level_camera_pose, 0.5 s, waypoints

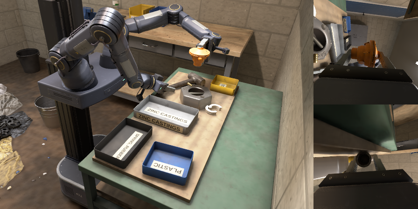R 87 585 1054, 74 45 50, -56 0 83, 46. L 204 390 997, -44 0 -90, 1 -100 0, 82. Base. Camera 1501, 2 55 84, 100 -4 0
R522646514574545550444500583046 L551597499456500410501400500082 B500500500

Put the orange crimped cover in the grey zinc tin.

R519629506571540558438498578046 L551597499456500410501400500042
